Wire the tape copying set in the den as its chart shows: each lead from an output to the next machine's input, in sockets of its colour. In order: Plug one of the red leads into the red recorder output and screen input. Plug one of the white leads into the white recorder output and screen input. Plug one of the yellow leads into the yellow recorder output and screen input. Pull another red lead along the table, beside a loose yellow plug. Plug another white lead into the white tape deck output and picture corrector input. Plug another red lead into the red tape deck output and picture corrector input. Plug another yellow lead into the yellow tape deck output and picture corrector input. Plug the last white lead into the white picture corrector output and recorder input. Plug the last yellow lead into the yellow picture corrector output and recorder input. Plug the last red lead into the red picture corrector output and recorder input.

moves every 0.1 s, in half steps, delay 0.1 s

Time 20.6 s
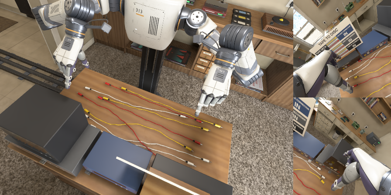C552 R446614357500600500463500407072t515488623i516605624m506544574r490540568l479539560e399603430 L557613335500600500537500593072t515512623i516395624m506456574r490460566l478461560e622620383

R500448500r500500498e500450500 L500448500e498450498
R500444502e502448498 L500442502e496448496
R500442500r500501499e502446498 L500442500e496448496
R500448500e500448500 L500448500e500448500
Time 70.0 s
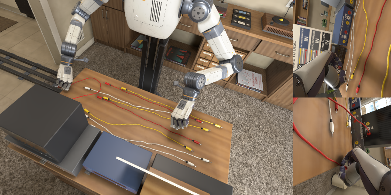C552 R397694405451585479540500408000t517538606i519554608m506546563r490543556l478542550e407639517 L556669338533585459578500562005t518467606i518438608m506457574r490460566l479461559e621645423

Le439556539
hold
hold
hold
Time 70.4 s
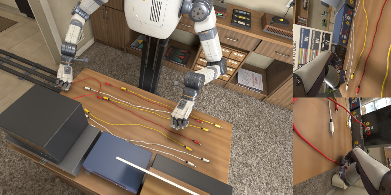C552 R397694405451585479540500408000t517538606i519554608m506546563r490543556l478542550e407638518 L556669338533585459578500562005t518467606i518438608m506457574r490460566l479461559e614652428

hold
hold
R500500500l500500501
R500498500t501501499i500499498m500498503r500499502l501498502
R500496500t501495501i499507499m500496506r500498506l500499504
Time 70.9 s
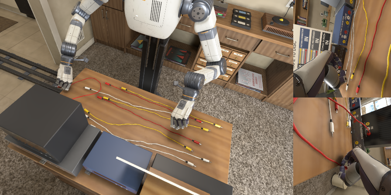C552 R397694405451585479540500408000t517538606i519554608m506545563r490543556l478542551e407638517 L556669338533585459578500562005t518467606i518438608m506457574r490460566l479461559e614652428

R500494500t501491502i499510499m500499510r500497509l501498508
R500482500t501490503i499510500
R500468500t500495500i499505500r500499505
R500452500m500500502
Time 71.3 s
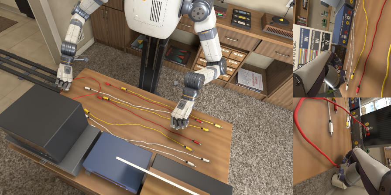C552 R397692405451585479540500408010t518529608i518564607m507544573r490540565l479539559e406637518 L556669338533585459578500562005t518467606i518438608m506457574r490460566l479461559e614652428

R500446500
R500462500
R498484500
hold
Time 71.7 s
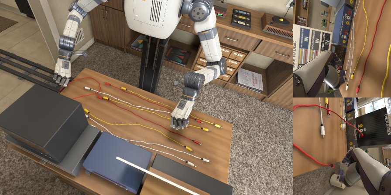C552 R397684405451585479540500408010t518529606i518565607m507543574r490540566l479539559e403634518 L556669338533585459578500562005t518467606i518438608m506457574r490460566l479461559e614652428

hold
R500500500
hold
hold
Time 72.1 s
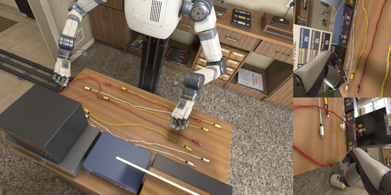C552 R397683405451585479540500408010t518529606i518565607m507543574r490540566l479539559e403634518 L556669338533585459578500562005t518467606i518438608m506457574r490460566l479461559e614652428

hold
hold
hold
hold
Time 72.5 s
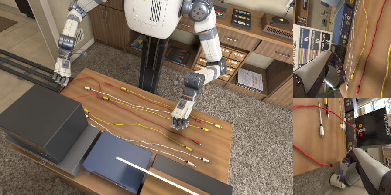C552 R397683405451585479540500408010t518529606i518565607m507543574r490540566l479539559e403634518 L556669338533585459578500562005t518467606i518438608m506457574r490460566l479461559e614652428

hold
hold
hold
hold
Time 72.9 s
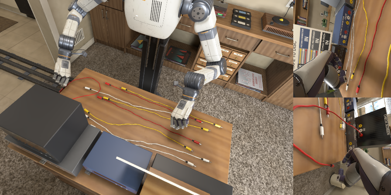C552 R397683405451585479540500408010t518529606i518565607m507543574r490540566l479539559e403634518 L556669338533585459578500562005t518467606i518438608m506457574r490460566l479461559e614652428

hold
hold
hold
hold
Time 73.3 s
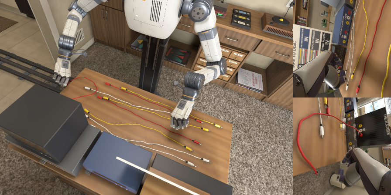C552 R397683405451585479540500408010t518529606i518565607m507543574r490540566l479539559e403634518 L556669338533585459578500562005t518467606i518438608m506457574r490460566l479461559e614652428

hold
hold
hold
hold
